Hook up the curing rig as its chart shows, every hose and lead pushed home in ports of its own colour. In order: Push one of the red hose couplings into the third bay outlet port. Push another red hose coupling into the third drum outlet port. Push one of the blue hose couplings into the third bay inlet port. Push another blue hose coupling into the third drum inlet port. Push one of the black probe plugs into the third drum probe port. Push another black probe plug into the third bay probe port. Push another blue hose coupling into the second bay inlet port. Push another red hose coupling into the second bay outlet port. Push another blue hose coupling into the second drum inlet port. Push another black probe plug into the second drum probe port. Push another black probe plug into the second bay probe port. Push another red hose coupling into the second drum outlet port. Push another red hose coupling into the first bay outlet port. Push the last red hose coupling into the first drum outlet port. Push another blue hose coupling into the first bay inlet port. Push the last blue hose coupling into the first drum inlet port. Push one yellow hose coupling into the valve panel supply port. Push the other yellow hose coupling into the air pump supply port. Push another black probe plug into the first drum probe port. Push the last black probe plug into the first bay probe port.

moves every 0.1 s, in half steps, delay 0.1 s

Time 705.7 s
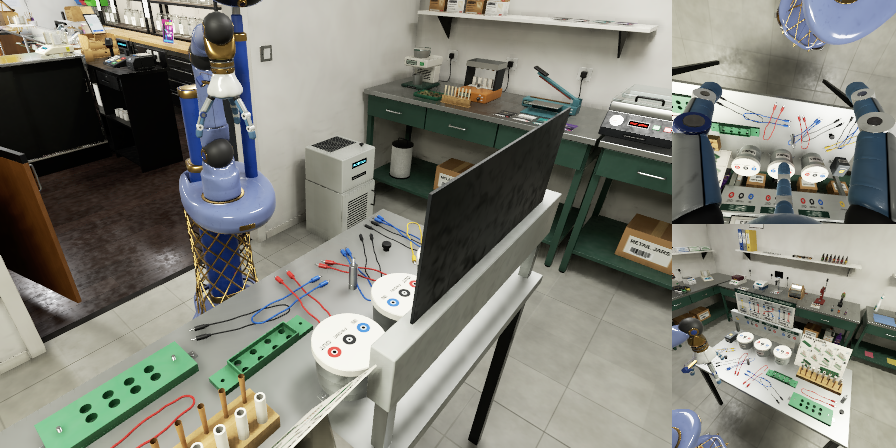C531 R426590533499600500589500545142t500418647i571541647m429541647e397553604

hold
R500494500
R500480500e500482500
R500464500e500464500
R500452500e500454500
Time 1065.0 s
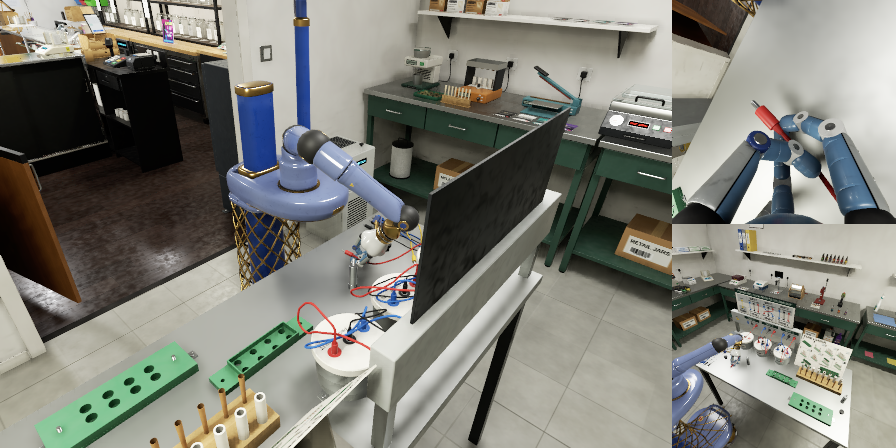C531 R515692524446578531567563461010t500528600i506500641m495500640e485601530

Rt500500501m491509506
Ri508507505
Rt500500502i511509506m489510506
Ri514513506m486513506
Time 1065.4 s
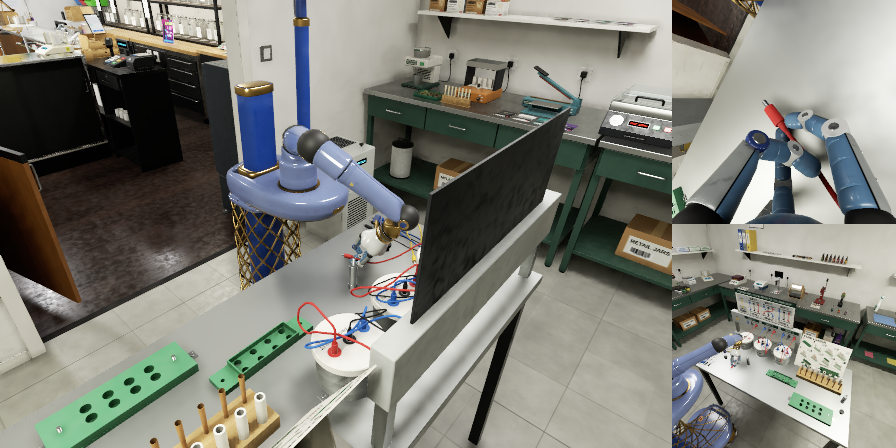C531 R515691524446578531567563461018t500528601i511504644m490504644e485601530

Ri514514506m487515506
Rt500500498i513516506m487516506
Ri512517505m488517505
Ri511518505m488518505
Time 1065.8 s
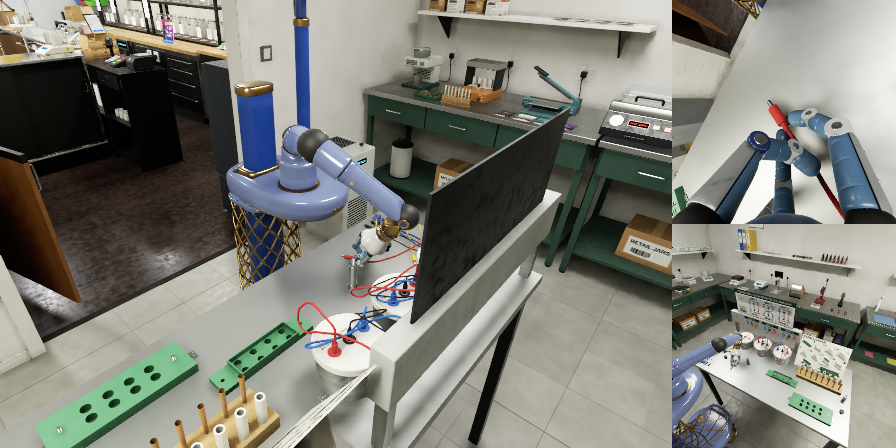C531 R515691524445578531567563461023t500528601i514507645m486507645e485600531

hold
hold
hold
R501506497
R500500496
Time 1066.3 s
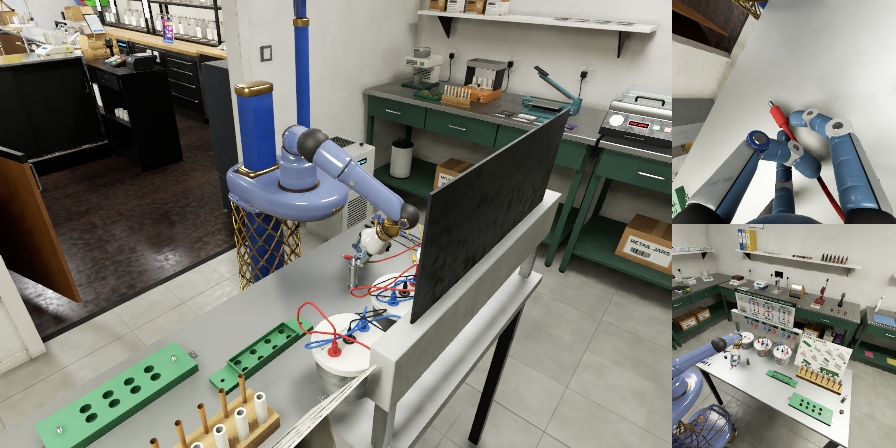C531 R515690524445578531567563461025t500528600i514508646m486508646e485600531

R500498496
R499502498
hold
hold
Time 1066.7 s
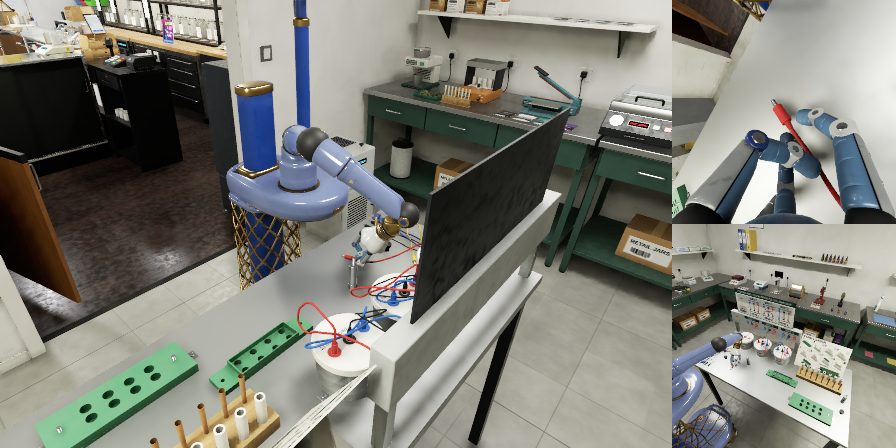C531 R515689524445578531567563461033t500528600i518514648m482514647e484599531

hold
R501508497503506505500
R501508497507510510500
R500510496508512512500
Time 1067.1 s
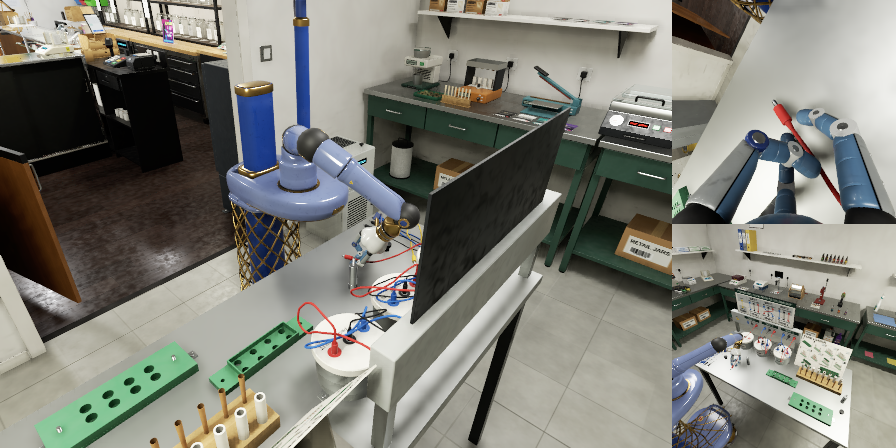C531 R515689524444576534565565460034t500528600i519515648m482515647e485600531

R498512496507512510500
R497512499504508507500
R497512499502504504500
hold
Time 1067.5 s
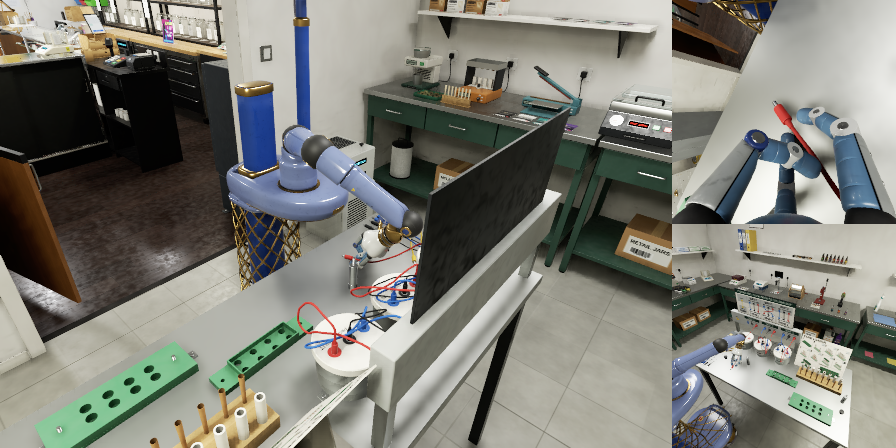C531 R515689523443571540559570459034t500528600i520514648m483515647e487605530

R496510502501502502500
R496510502
hold
hold
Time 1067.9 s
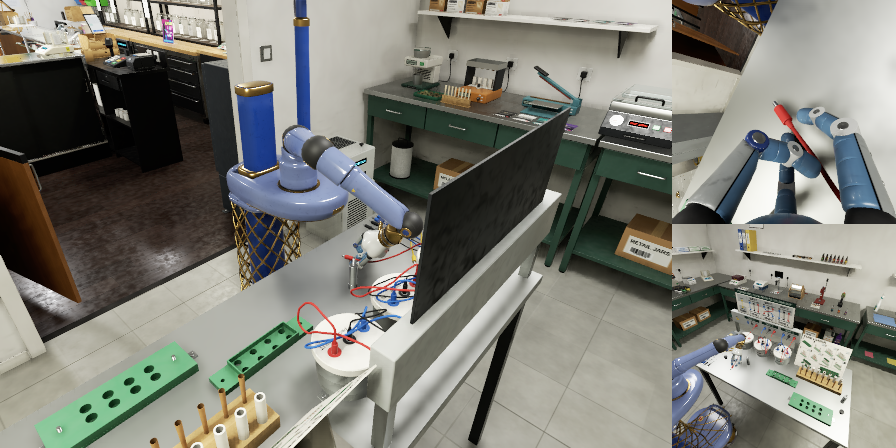C531 R515689523443571541558570459034t500528600i520514648m483515647e488605530

Rt500500502i491492498m509489497
Ri490492497m510489496
Ri491493498m509491497
Ri495496499m505496498
Ri497497499m502497499
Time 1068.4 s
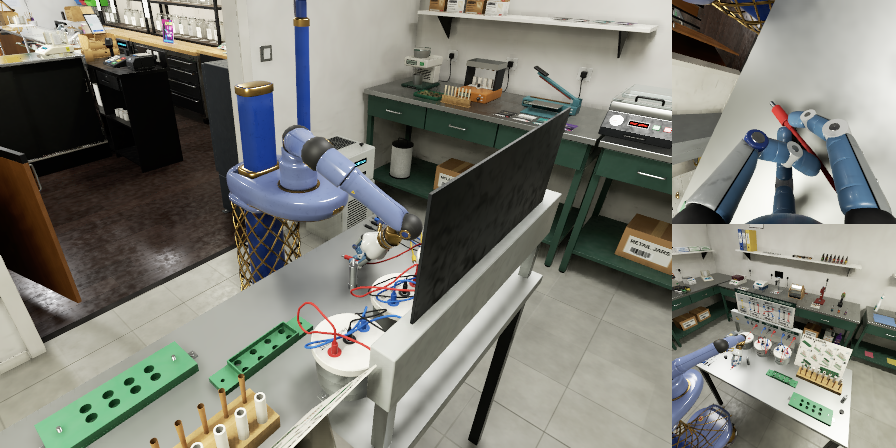C531 R514690523443571541557571459019t500528602i512506647m491505644e488606530

Ri495497498m504496498
Ri494497498m505496498
Ri494497499m506496498
Rt500500498i494497499m506496498
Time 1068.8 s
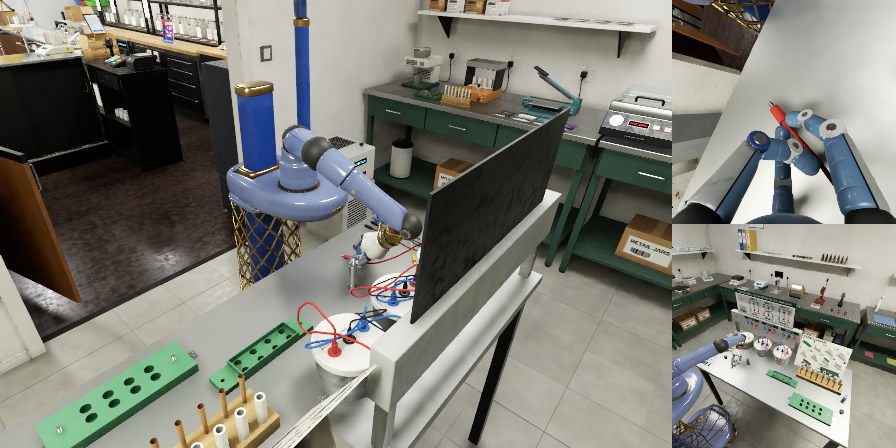C531 R514690523443571541557571459016t500528602i511504647m492502644e488606530

Rt500500497i493497498m506496497
Ri492497497m507496497
hold
R500498500
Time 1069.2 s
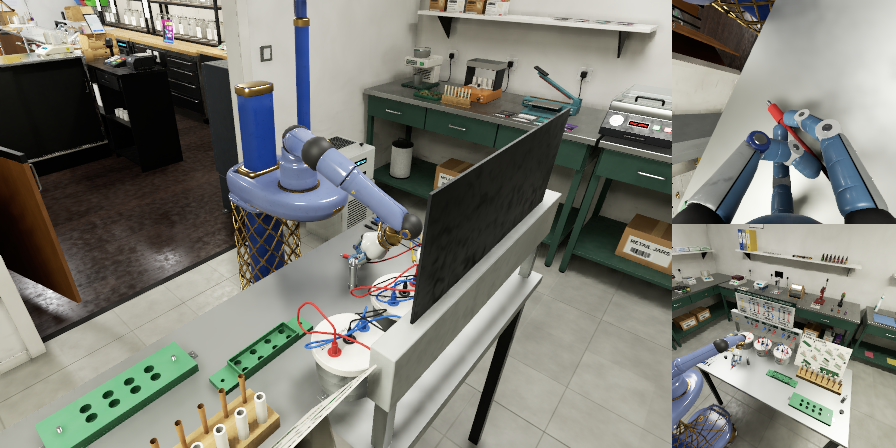C531 R514690523443571541557571459015t500528600i510501647m492499645e488606530

R502482499
R502462499498500496500
R505442497487502484500
R508430494475502470500
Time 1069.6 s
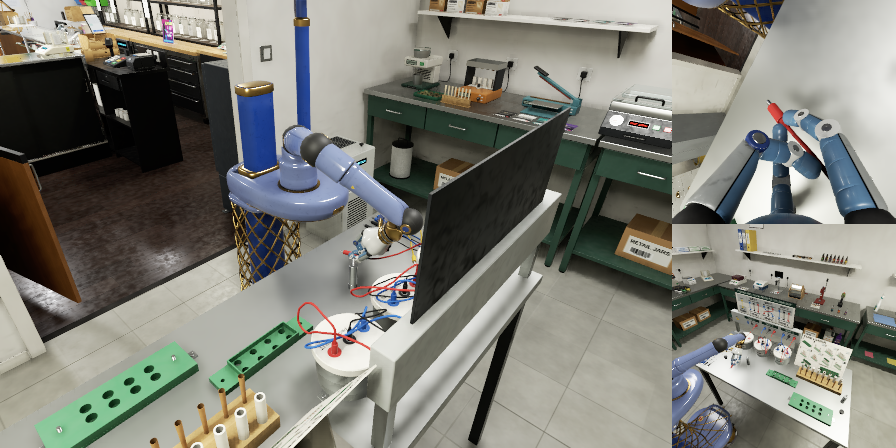C531 R515685523444573540559569458015t500528599i510501647m492499645e487603530

R512420489469504462500e430390534
R519416485467504458500e431394545
R528416481469504457500e435410549
R533416476470504459500
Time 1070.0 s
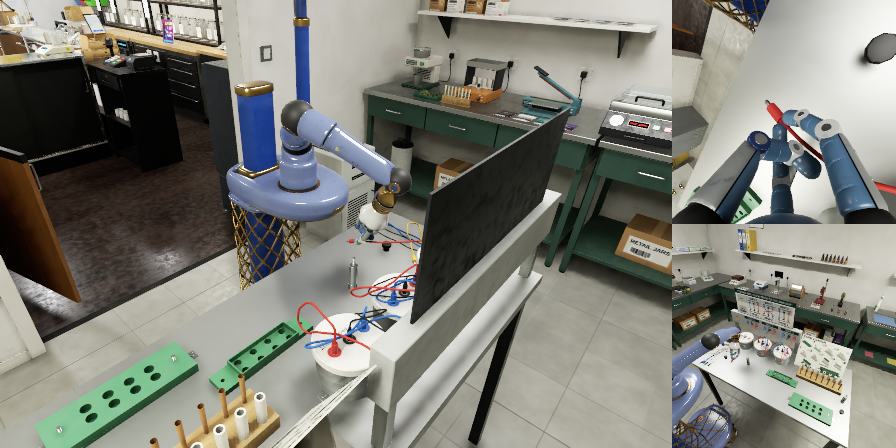C531 R520667520471594520574535443015t500528599i510501647m492499645e470578539

R535420473471504461500
R539424471471504461500
R544426468471504461500
R548428466472504463500
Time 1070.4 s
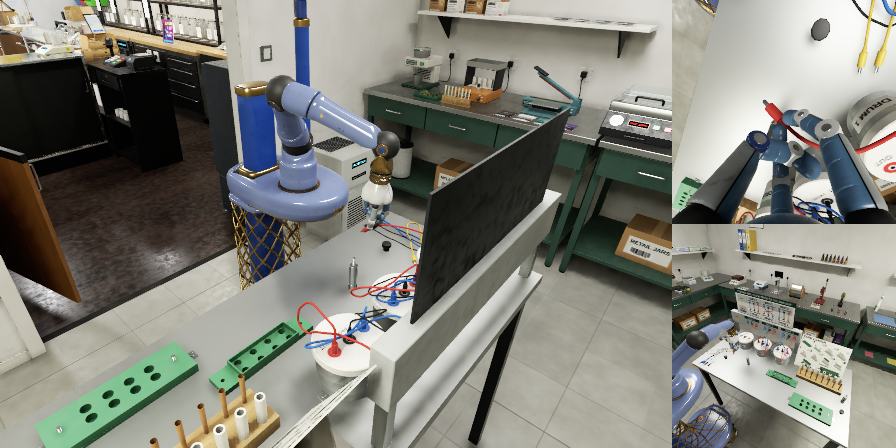C531 R529652513498600499578501437015t500528599i510501647m492499645e461566549

R551430464472504463500
R554434461473504465500
R557438457474504466500
R561442453475504465500
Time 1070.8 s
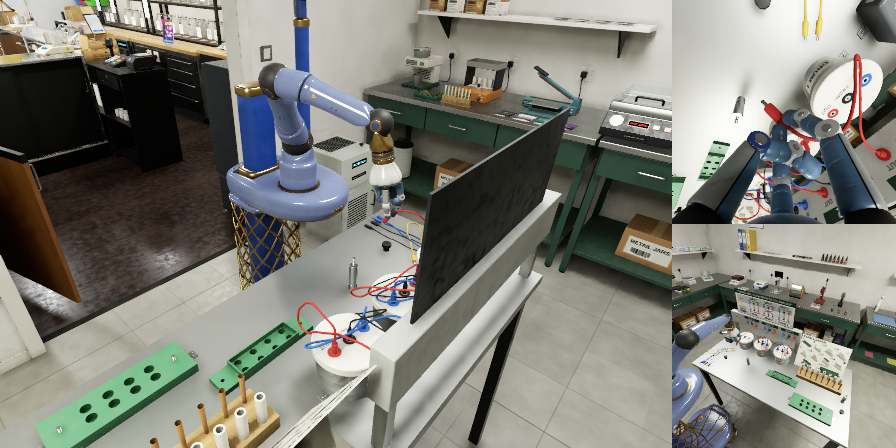C531 R541638505521596480573471438015t500528600i510501647m492499645e457561555

R567450447476502467500
R570462444475502470500
R575484441477504473500
R577508440480504474500
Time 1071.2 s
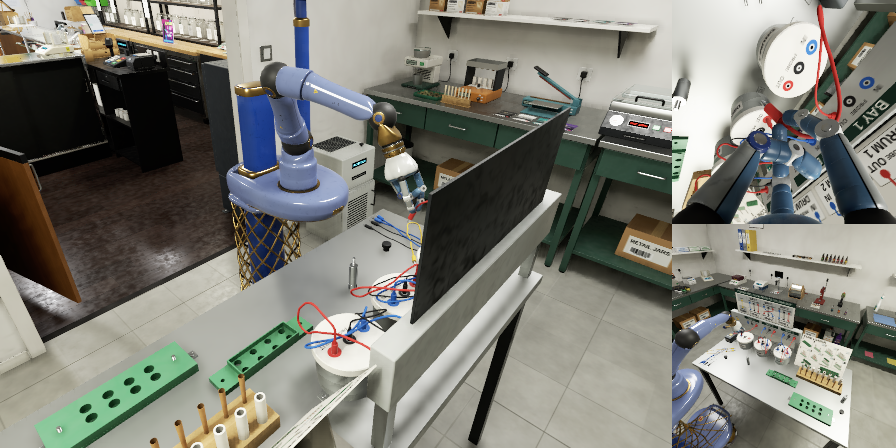C531 R556629493540585464563447443015t500528599i510501647m492499645e461562554

R566542445484502477500
R551570456485502481500
R531582473488502486500
R518576486491500491500
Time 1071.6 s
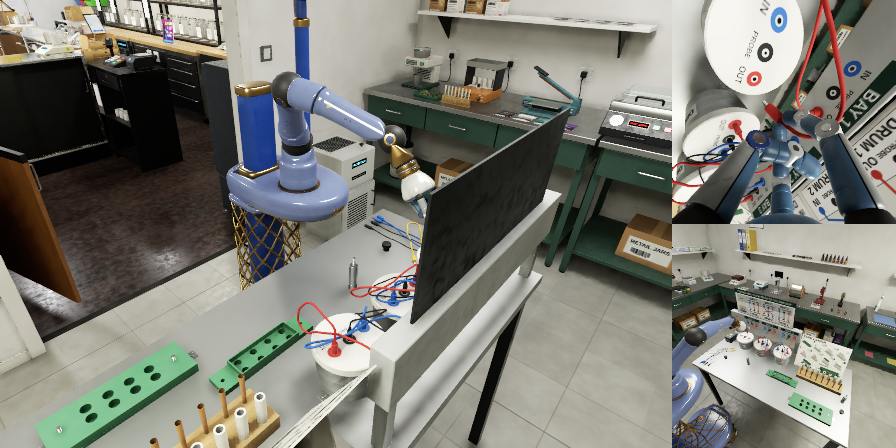C531 R567641483550575456554434449015t500528599i510501647m492499645e469567548

R507558496495500496500
R502538499
R498520501
R498510501
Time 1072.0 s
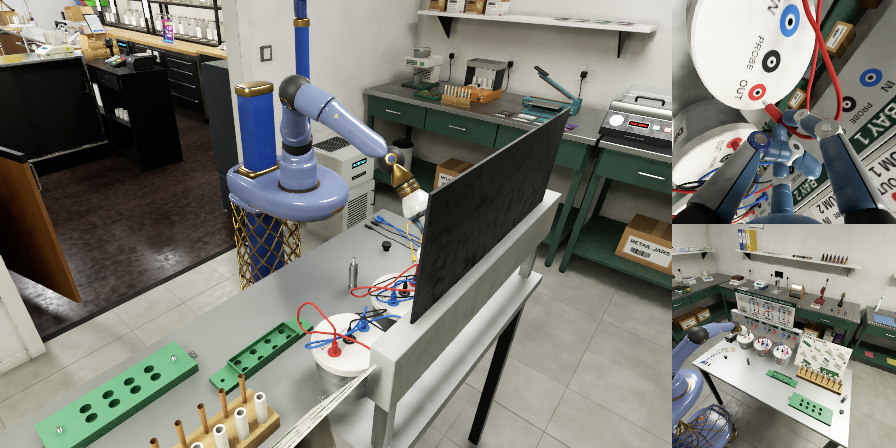C531 R568649483551573455553432450015t500528599i510501647m492498645e472568547

R499504498
hold
hold
hold
R500508500495502494500
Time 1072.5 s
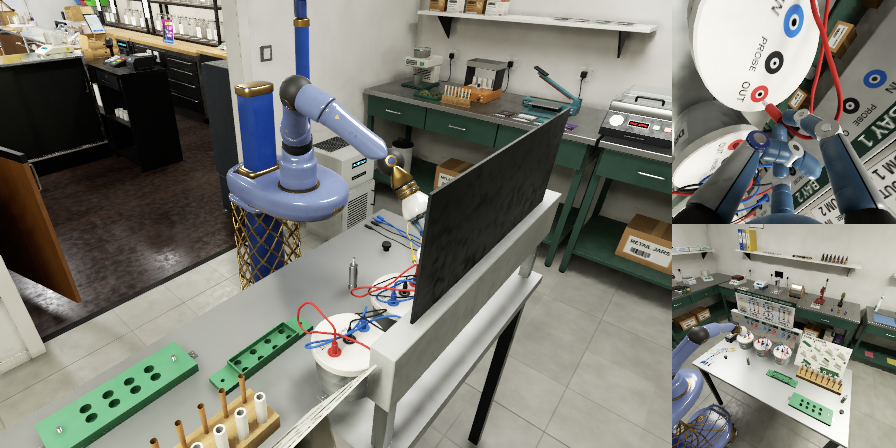C531 R568650483551573455553432450015t500528599i510501647m492498645e472568547

R500518504493500490500e528478524
R501518506e518488513
R498512501e502502495
R498510496e494510488
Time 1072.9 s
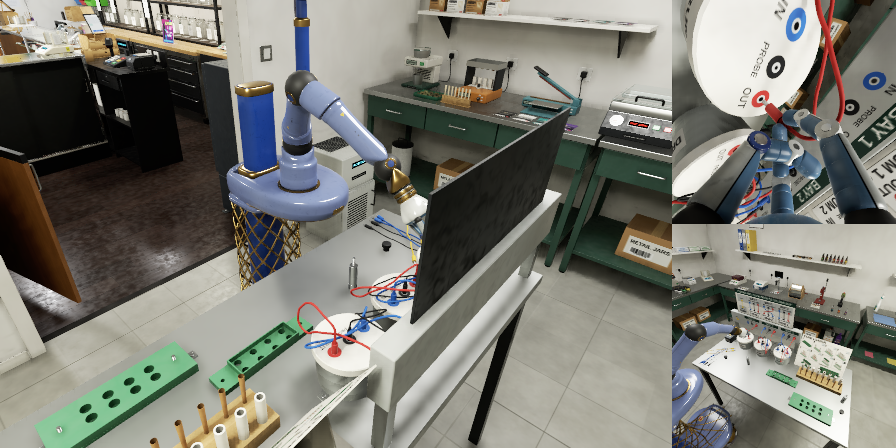C531 R568652483554569452550428452015t500528600i510501647m492498645e476566550

R501508497e491512487
R501508497e491514487
R500506496e491514487
R499508498499500498500e489512488
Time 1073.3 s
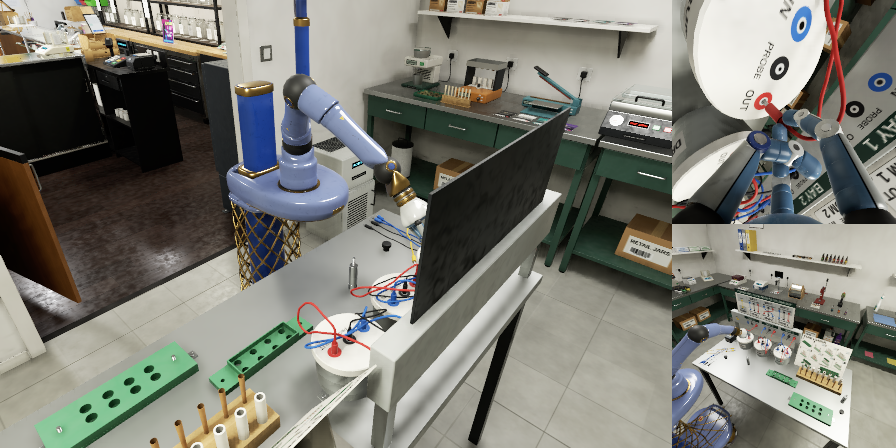C531 R568654483554569452550428452015t500528599i510501647m492498645e474569547

R500506500e490510489
Re495508494
R500504500
hold
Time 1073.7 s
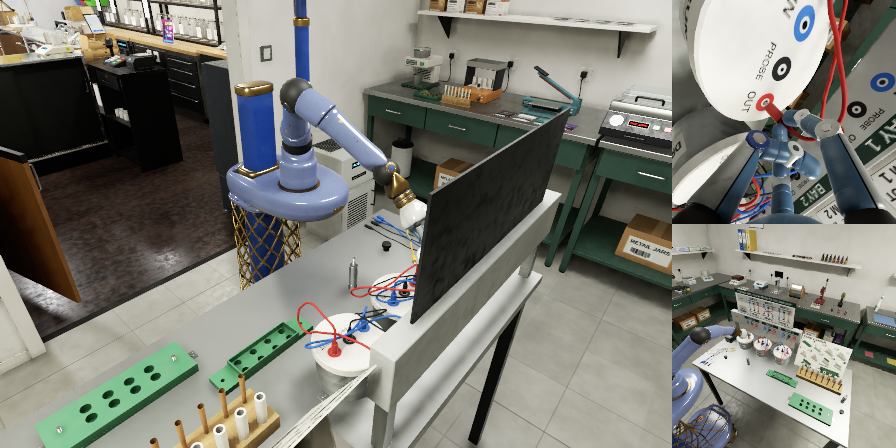C531 R568655482555569452549427452015t500528600i510501647m492499645e473570546

Ri492498497m507497497
R500502500501500502500i492497497m507495497
R502504499506500508500i492495497m508494496e502506495
R502506499510498515500i491495496m508494495
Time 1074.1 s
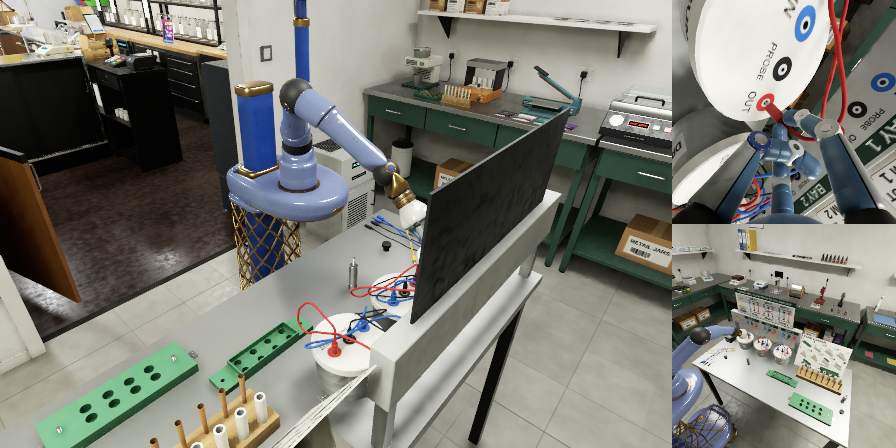C531 R568655482554569452550428452015t500528599i510501648m492498645e473570545

R501508502514498518500t500500501m508494496
R501510502514498518500i491496497
R500512500514498518500
R500516500514496518500
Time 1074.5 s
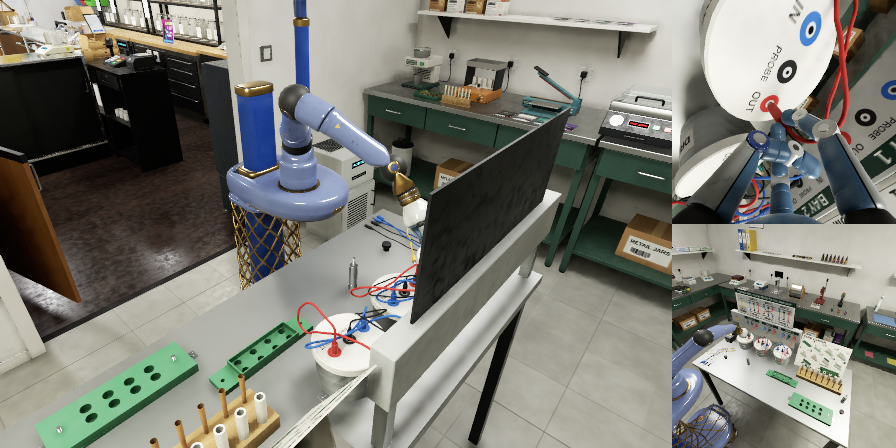C531 R568656483546579459558438447015t500528600i510500648m491497646e472575541

R498522501511498512500
R496528502t500500502
R496530505t500500499
R496530505
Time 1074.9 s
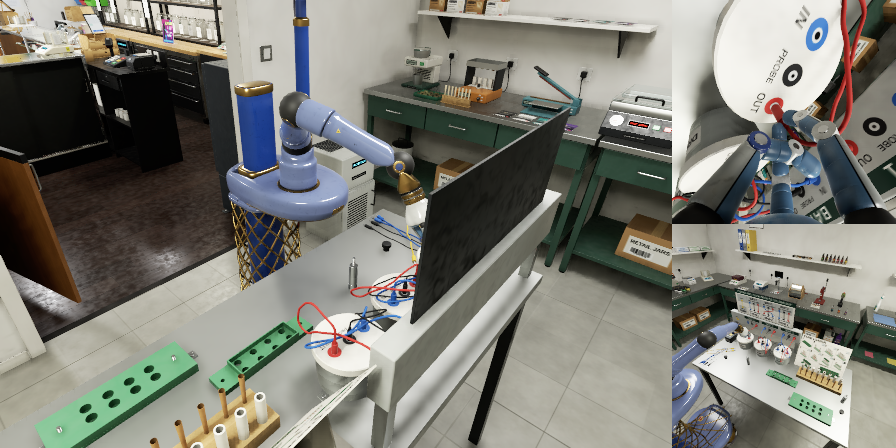C531 R568656483542583463562444445015t500528601i509502649m491499647e473578540

R496528505
hold
R499516498t500500501
R503504496
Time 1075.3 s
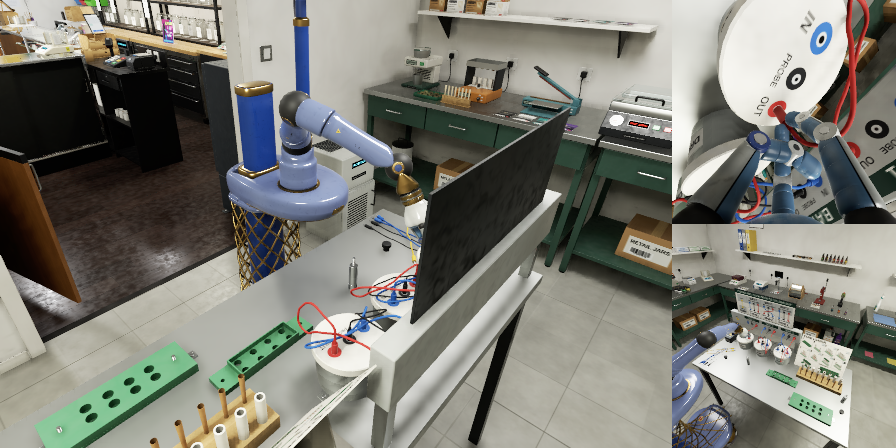C531 R567658484542583463562444445016t500528599i509505650m491502648e473577540

R503498494
R503494496
R501494497t500500502i491495496m509494495
R500496500
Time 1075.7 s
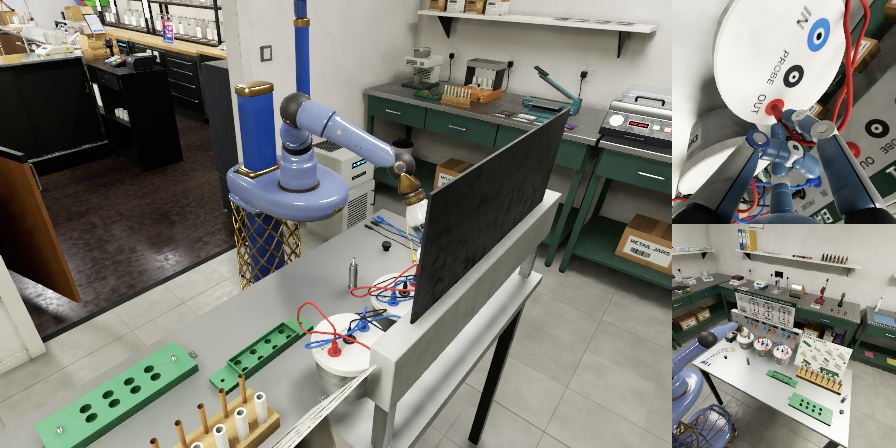C531 R568657483541584464563445445016t500528601i510499649m491496646e473578539

Rt500500499m509496496
Ri491496496m509495495
Ri506503501m495502500
Ri507504500m493504500
Ri507505500m493505500
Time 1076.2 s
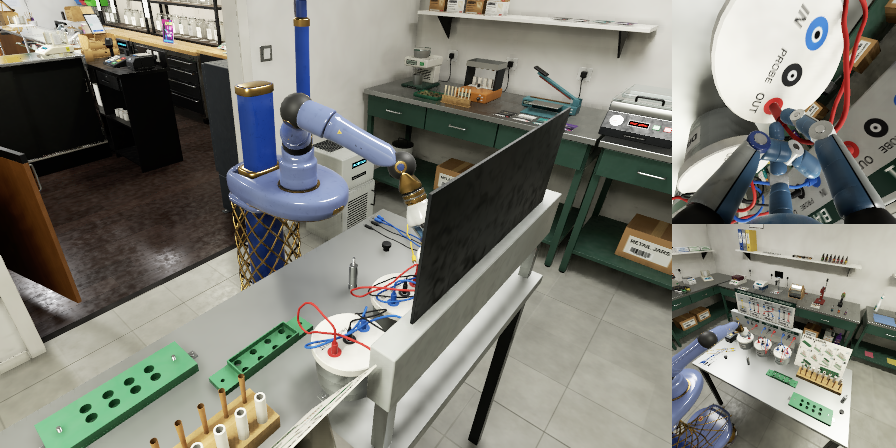C531 R568656483541584464563445445018t500528600i512499649m490495646e473578539

Rt500500501i505506500m494507500
Ri501505498m497508500
Rt500500502i499504498m500507500
Ri498503498m501505500
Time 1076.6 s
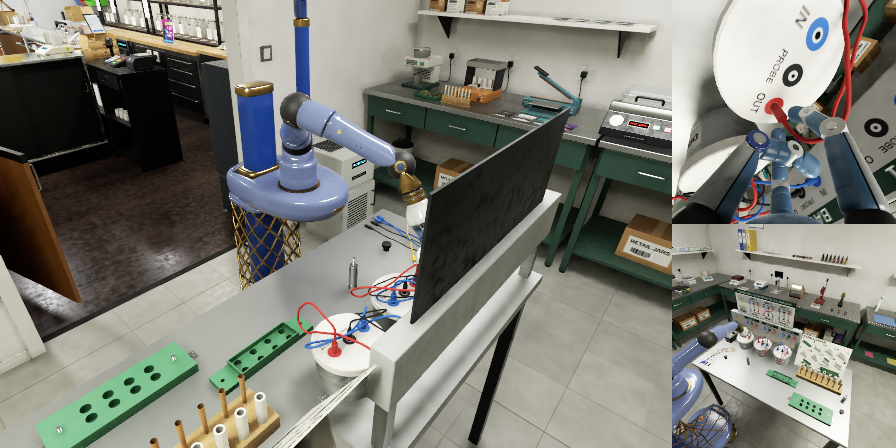C531 R568656483541584464563445445025t500528601i516506648m484504646e473578540

Rm501503500
Rm501502500
Ri500501500
Rm500501500
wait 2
